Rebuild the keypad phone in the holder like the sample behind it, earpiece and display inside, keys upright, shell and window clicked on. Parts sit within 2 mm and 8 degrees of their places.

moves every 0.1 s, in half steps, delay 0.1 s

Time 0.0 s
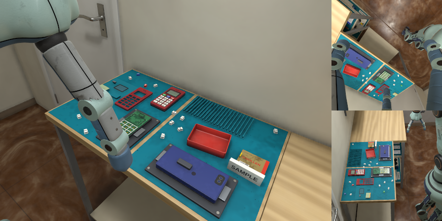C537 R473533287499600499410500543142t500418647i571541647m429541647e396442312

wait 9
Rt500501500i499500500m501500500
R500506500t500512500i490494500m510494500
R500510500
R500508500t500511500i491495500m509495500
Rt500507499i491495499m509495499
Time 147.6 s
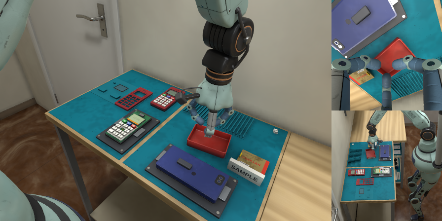C537 R533593355500600500515500599024t500480632i517510632m483510632e492463321

B501494500
hold
R498500502
hold
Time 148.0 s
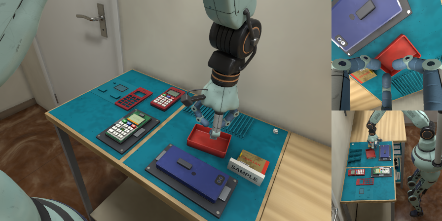C537 R535593354500600500515500599024t500480632i517510632m483510632e495463319

hold
hold
hold
R502500500t500499500i501500500m499501500
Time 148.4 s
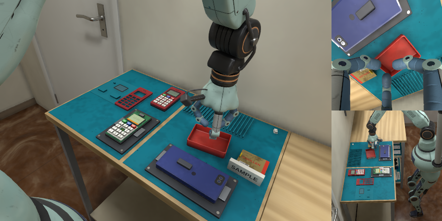C537 R535593354500600500515500599024t500480632i517510632m483510632e495463319

R510502503t500487501i511506501m488507501
R521504508t500484508i519511513m482510513
R542506518500498502500t500479514m484509513
R564506524498496504500i513508511m487507511
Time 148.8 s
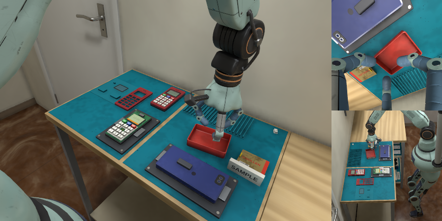C537 R539594355500600500515500599051t500467637i529517640m471517639e496464320

R578510528
R582510530500498504500m497502502
R583510532500496504500t500499500
R583510532500496502500
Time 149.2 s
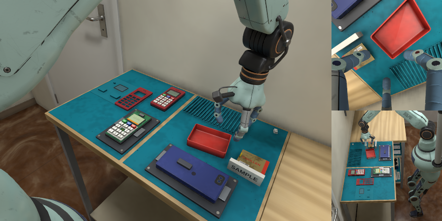C537 R556596361496600498513502599072t500457647i538522647m462522646e505474323

R583512532500498502500
R583512532500498502500
R581512532498496502500
R577514532500496502500
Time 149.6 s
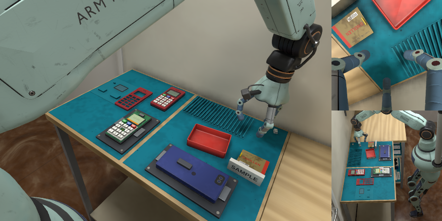C537 R574598368494600497510504599072t500456647i538522647m462522647e516489327

R560522524500498502500
R543530516
R523530508
R510522503
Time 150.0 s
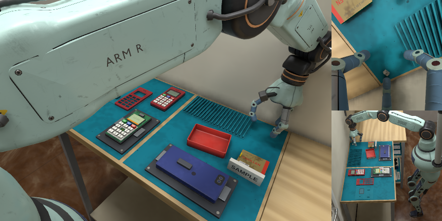C537 R585603373492600496509505599072t500456647i538522647m462522647e523510329

R502512502
hold
hold
hold
R502506500
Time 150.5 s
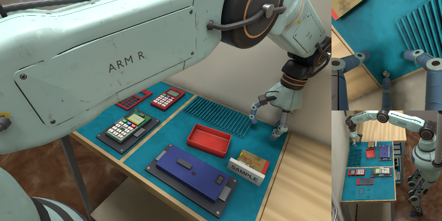C537 R586606373492600496509505599072t500456647i538522647m462522647e524513330

R502514502
R502516502500498500500
R502512502
R502510502
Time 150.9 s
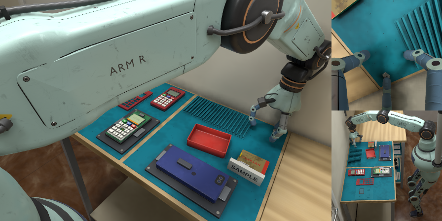C537 R586608373492600496508505600072t500456647i538522647m462522647e524515330

R500508500
R496504496
R493504491
R491504487
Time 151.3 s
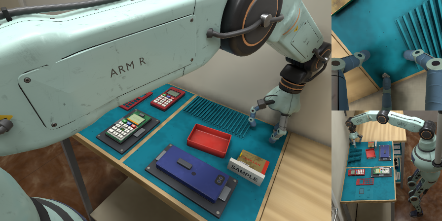C537 R586609373493600496508504600072t500456647i538522647m462522646e524515330

R493504487
R493504489
R493504493m499500501
R494504495
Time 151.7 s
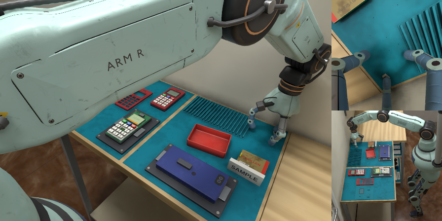C537 R585609371493600496508504600072t500456647i538522647m463522646e524511329

R496504496
R496504496
hold
R498500498
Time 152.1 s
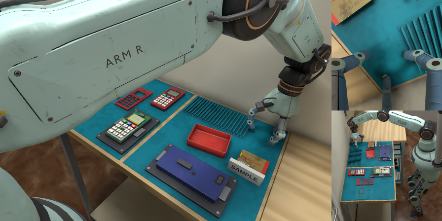C537 R584609370493600497508504600072t500456647i538522647m462522647e524510329

R498496498
R500488500
R500482500
R500482500
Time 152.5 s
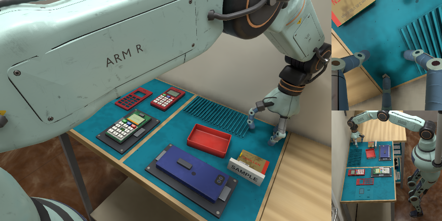C537 R584608370493600496508504600072t500456647i538522647m461522647e524509329

R500488500
R500494500
hold
hold
